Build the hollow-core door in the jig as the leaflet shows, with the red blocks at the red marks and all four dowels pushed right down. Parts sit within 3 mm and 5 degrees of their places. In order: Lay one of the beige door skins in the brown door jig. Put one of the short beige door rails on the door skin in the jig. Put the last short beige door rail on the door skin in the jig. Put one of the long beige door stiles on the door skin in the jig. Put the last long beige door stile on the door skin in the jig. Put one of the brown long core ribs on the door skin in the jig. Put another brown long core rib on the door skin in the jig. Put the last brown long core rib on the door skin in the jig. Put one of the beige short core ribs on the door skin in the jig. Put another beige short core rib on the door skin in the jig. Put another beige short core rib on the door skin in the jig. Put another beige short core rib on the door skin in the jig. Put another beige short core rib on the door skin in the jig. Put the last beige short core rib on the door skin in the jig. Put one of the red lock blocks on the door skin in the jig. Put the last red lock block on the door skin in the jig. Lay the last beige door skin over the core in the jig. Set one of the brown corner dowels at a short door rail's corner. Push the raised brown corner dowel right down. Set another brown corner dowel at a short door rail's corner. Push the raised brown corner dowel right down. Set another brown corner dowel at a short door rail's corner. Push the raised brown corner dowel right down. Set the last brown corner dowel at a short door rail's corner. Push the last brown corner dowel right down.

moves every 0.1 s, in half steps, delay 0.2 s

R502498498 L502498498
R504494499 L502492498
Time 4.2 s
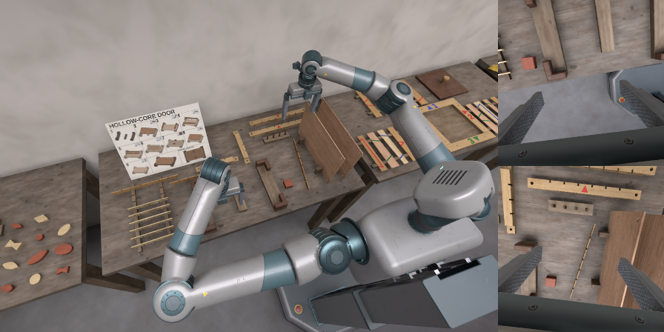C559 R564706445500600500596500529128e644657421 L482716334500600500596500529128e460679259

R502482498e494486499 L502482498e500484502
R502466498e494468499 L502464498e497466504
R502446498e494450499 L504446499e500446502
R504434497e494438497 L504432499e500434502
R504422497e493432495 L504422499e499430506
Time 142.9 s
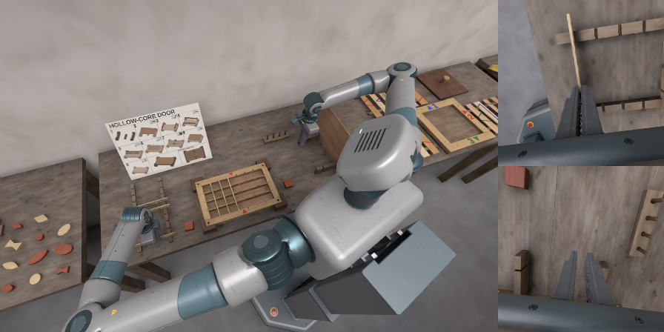C559 R574744433500600500467500594014e655654443 L411762319500600500467500594003e418666238

L605444556498552500500
L632468572498566500500
L643480578500570500500e477538596
L647486580500572500500e477542610
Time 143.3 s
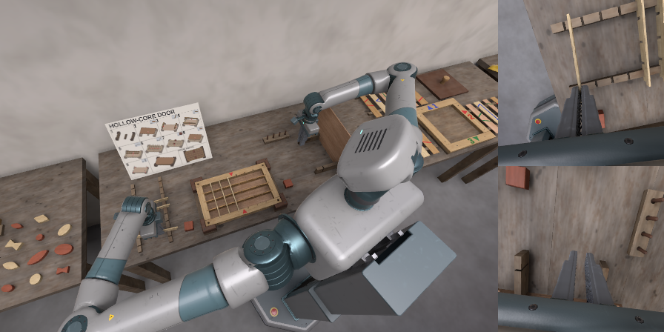C559 R574744433500600500467500594014e655654444 L419750323500600500481500598003e417665240

L649490578500572500500e481546627
L649492578500574500500e487552642
L649494578500574498500e494552651
L649498578500574498500e505552662
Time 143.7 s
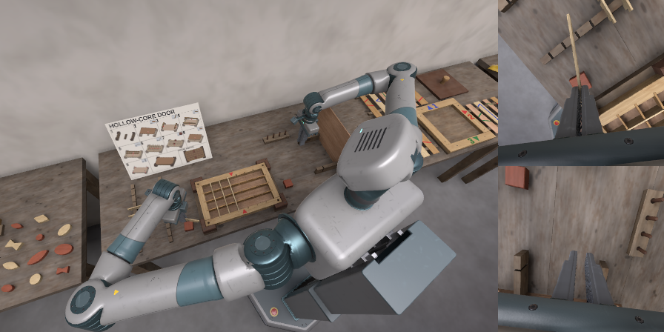C559 R574744433500600500467500594014e655654444 L444748337499600500525501597003e413673261

L649502578500572498500e514548669
L649504578500572500500e525550675
L647506578500572500500e540546681
L647508578500572500500e553544679
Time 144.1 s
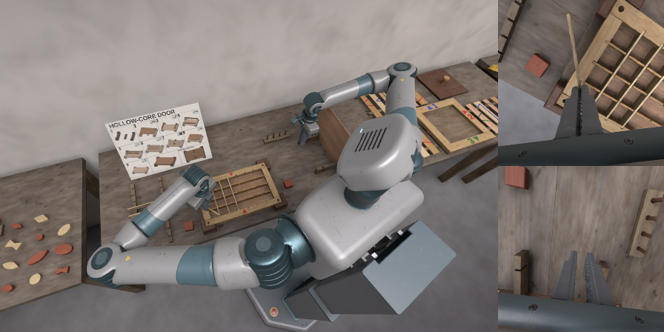C559 R574744433500600500467500594014e655654444 L465747348500600500557501582003e414679280

L643510576500570498500e562536670
L626514565502562498500
L600518552502552498500
L564528533
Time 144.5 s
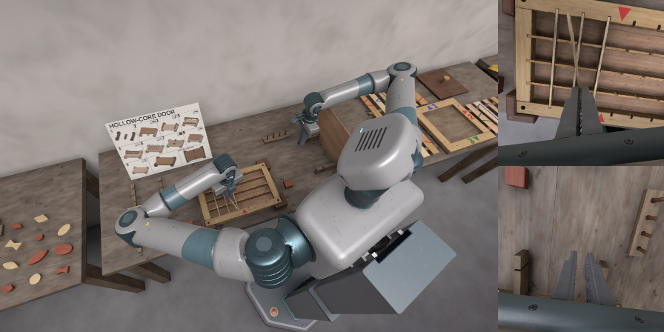C559 R574744433500600500467500594014e655654444 L488749360499600499584501554003e422686309

L536532517500518498500
L516528504
hold
L500506498502500500500
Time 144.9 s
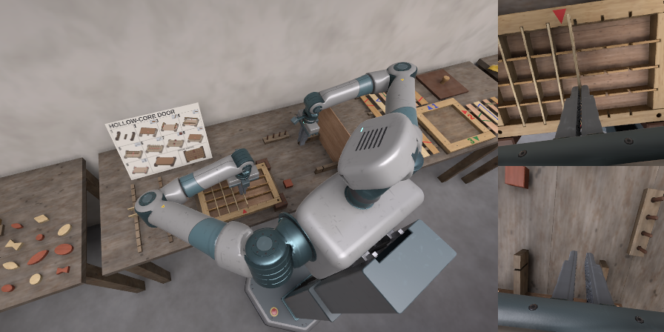C559 R574744433500600500467500594014e655654443 L501754368500600500594500533003e430691323

hold
hold
hold
hold
